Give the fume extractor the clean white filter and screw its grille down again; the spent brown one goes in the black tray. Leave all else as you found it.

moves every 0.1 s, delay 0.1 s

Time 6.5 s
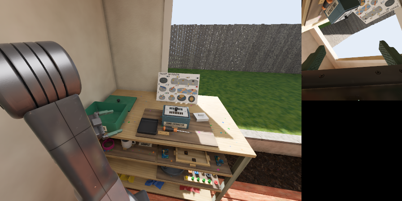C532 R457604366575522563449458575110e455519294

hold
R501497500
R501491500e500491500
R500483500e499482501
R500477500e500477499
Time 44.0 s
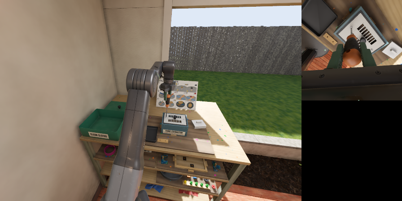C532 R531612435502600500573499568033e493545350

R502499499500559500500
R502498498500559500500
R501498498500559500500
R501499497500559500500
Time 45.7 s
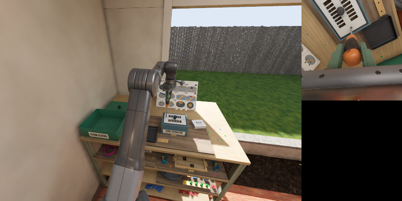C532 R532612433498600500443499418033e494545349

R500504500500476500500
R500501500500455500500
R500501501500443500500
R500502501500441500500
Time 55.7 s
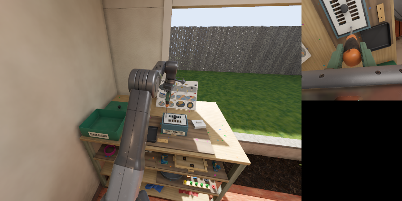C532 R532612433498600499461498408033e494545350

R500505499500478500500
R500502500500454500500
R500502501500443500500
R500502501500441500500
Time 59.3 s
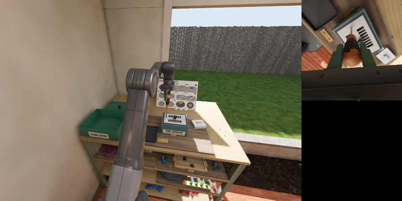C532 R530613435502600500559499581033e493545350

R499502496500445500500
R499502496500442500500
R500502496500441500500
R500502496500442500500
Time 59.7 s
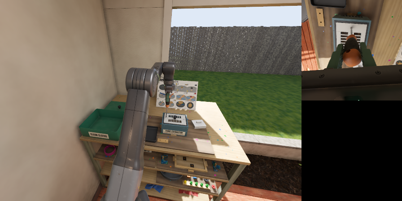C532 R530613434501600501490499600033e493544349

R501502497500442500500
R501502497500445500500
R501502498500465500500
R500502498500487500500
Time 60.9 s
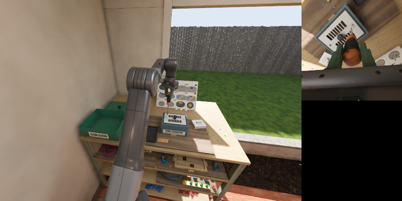C532 R533607433500600501438499578033e494543348

R512495498500559501500
R512495498500559500500
R512495498500559500500
R512495497500559501500
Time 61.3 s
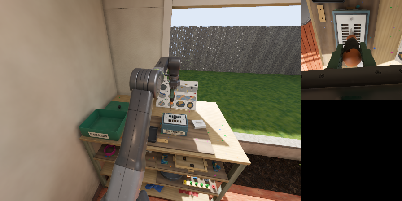C532 R538605433500600501519499598033e496544348

R513496497500559501500
R513496496500559501500
R513496496500559501500
R513495496500560501500
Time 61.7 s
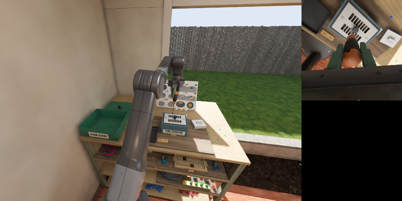C532 R543604432500600501582499558033e499546349

R513496496499560501500
R512497495499559501500
R512498495500559501500
R512498495500559500500
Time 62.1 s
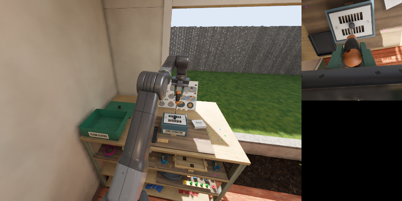C532 R549603430499600501593501463033e502548350

R512499495500559501500
R511501495500559501500
R511501494500560501500
R510501494500560501500
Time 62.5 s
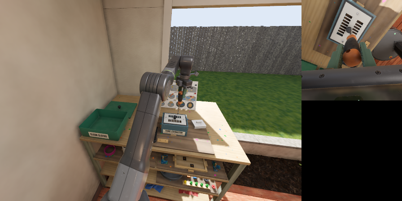C532 R554603429499600501542502409033e505549350

R510501495500559501500
R510501496499559501500
R510501496499559501500
R510501496500559500500
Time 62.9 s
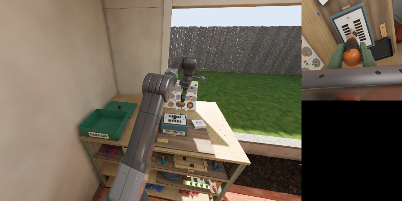C532 R559604428499600501456501410033e507550350

R510500496500559500500
R510500496500558501500
R508501497500549501500
R506500498500537500500
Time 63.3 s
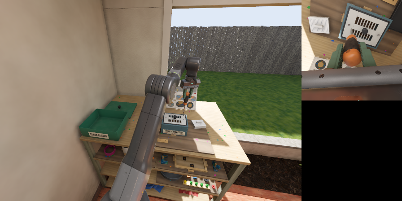C532 R564605427499600502401499485033e510551350

R503499498500524500500
R501499498500513500500
R500499498500506500500
hold
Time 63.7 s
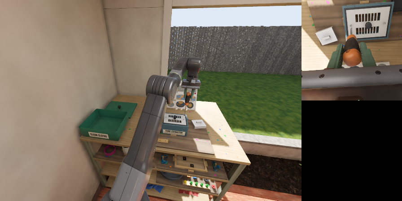C532 R565605427499600502401499516033e511552351

hold
R500505499
R500512499499499500500
R500514499
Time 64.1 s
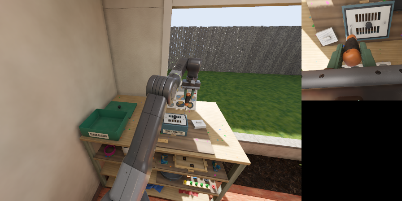C532 R565607427499600501401499517033e511552351

R499512499500500500500
R499508498
R499506498
R500507499
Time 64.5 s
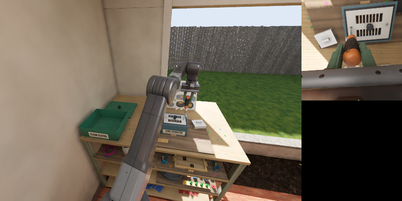C532 R565612427499600501401499516033e511552351

R500508499500496500500
R501505498500476500500
R501504498500454500500
R502503499500443500500
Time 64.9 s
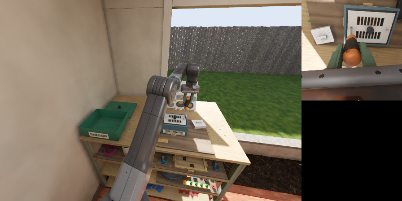C532 R566614427499600501400499493033e511553352

R502503500499440500500
R502503500499440500500
R501503500500440500500
R500503500500440500500
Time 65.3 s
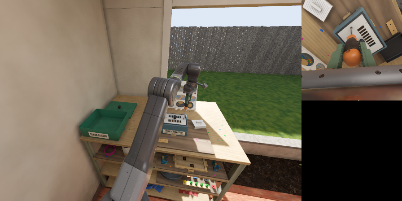C532 R567614427498600500441499419033e512554353

R500502501500440499500
R499502501500440499500
R499502501500440500500
R499502501500440500500
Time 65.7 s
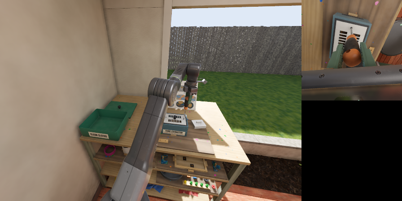C532 R567614428499600499525499403033e512556354

R498502501500440499500
R498502501500440499500
R498502500500440499500
R498502500500440500500
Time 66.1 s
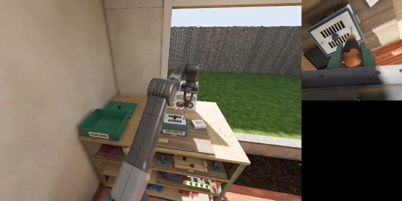C532 R566614429500600499591499458033e512556354

R497502499500440499500
R497502499500440499500
R497502498500440499500
R498502498500440500500
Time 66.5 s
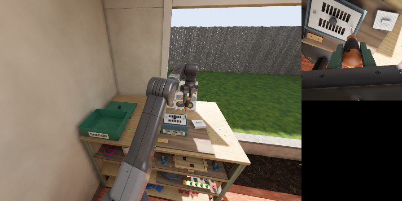C532 R565614429501600500590499543033e511555354

R498502497500440500500
R498502497500440500500
R498502497500440500500
R499502497500440500500
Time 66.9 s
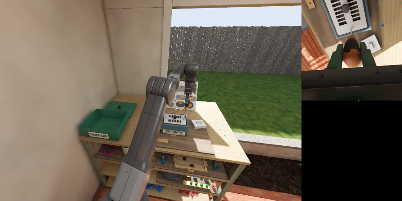C532 R565614429501600501525499597033e511553353

R499502496500440500500
R499502496500440500500
R500502497500444500500
R500502498500464500500
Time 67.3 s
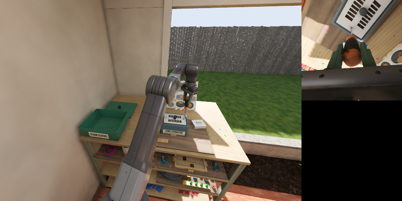C532 R565614428500600501441499581033e510552351

R499502498500486500500
hold
hold
R499498499
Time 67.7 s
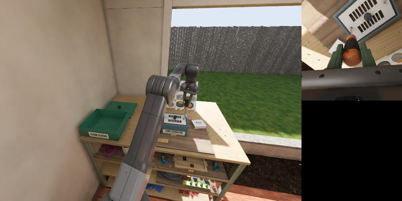C532 R565614427500600502425499567033e510552351

R499495499500504500500
R499494499500524500500
R498495500500546500500
R498498501500556500500
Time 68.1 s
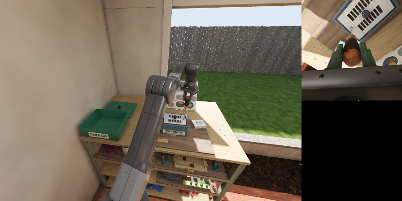C532 R565613427500600501443499582033e510552351

R499499501500558500500
R500499501500559500500
R500499501500559500500
R500499501500559500500
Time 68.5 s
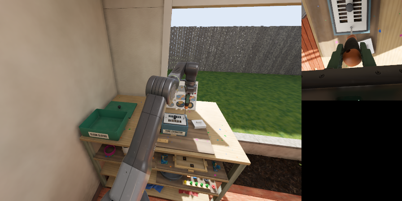C532 R565613428501600501526499597033e510553352

R500498500500559499500
R501498499500559499500
R502499499500559500500
R502499499500559500500
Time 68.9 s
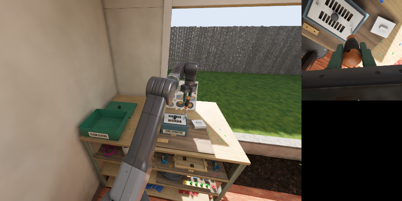C532 R565613429502600499591499542033e510554353

R502499499500559500500
R501498498500559500500
R502499497500559500500
R502499497500559500500
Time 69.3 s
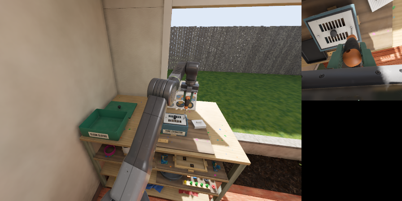C532 R566613429500600498591499458033e512556355

R501499497501559500500
R500499496501558500500
R500498495500558500500
R500498496500559500500
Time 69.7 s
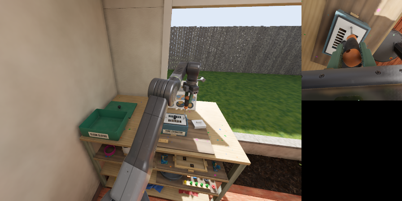C532 R567613428499600499526499404033e512556354

R499499497500559500500
R498499496500559500500
R498499496500555500500
R499498497500535500500
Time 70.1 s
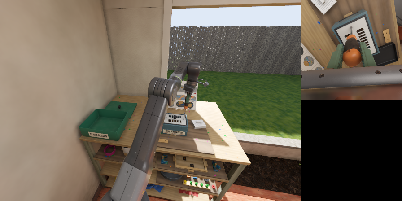C532 R566613427498600500443499418033e512555353

R499498498500513500500
hold
hold
R500503499
R500506499500496500500
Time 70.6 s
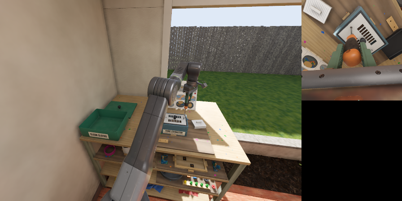C532 R566613427498600500427499431033e512554352

R500505499500476500500
R500502500500454500500
R501502501500443500500
R500502501500441500500
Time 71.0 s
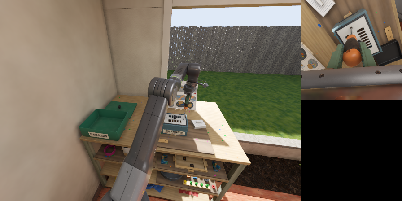C532 R567614428498600500455499411033e512555353

R500502501500441500500
R499502501500440499500
R499502501500440500500
R498502500500440500500
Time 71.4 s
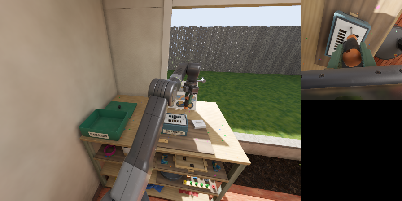C532 R567614429499600498539499408033e513557355

R498502500500441500500
R497502500500441499500
R497502500500440499500
R497502499500440500500
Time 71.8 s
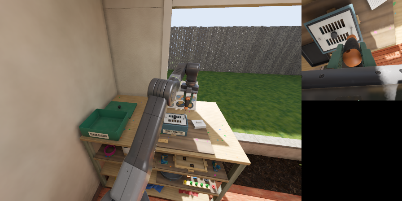C532 R566614429500600499595499470033e512556355

R498502498500440500500
R497502498500440500500
R497502498500440499500
R497502497500441499500
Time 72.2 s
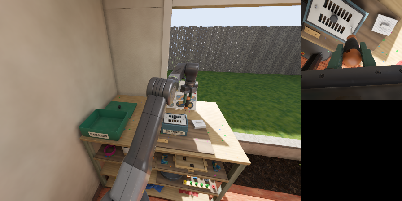C532 R565614429501600500589499545033e511555354

R498502497500441500500
R499502497500440500500
R499502497500440500500
R499502496500440500500
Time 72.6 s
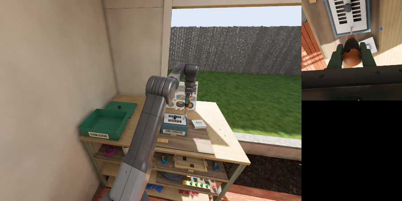C532 R565614428501600501513499599033e510553352

R500502496500440500500
R500501497500444500500
R500498498500465500500
R499495498500491500500
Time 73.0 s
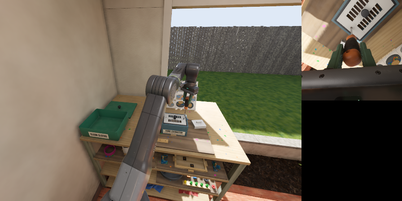C532 R565614427500600502434499575033e510552351

R499494499500521500500
R498495500500545500500
R498498501500557500500
R499499501500559500500
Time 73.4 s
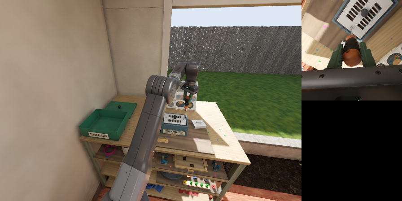C532 R565613427500600501452499588033e510552351

R500499501500559500500
R500499501500559500500
R500499501500558500500
R500498500500558499500
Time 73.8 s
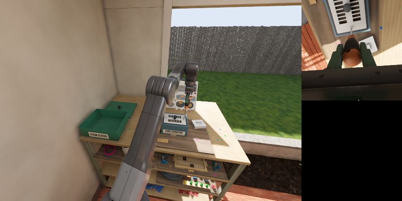C532 R565613429501600501537499593033e510553352

R501498500500559499500
R502499499500559500500
R502500499500559500500
R502499498500559500500
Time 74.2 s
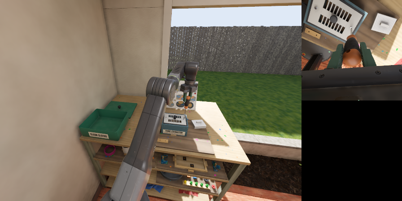C532 R565613429502600499591499542033e511555354

R501498498500559500500
R502498497501559500500
R502499497501559500500
R501498497500559500500
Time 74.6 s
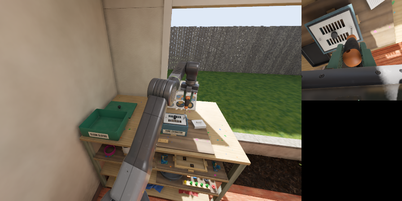C532 R566613429501600498586499448033e512556354

R500499497500559500500
R500499496500559500500
R500499495500559500500
R499498496500559500500
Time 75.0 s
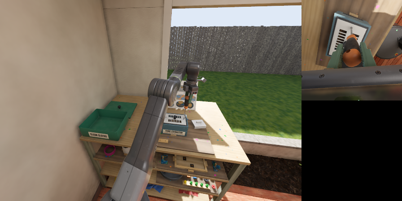C532 R567613428499600498515499401033e512556354

R498498497500559500500
R498499497500555500500
R499503497501535500500
R500506498501509500500
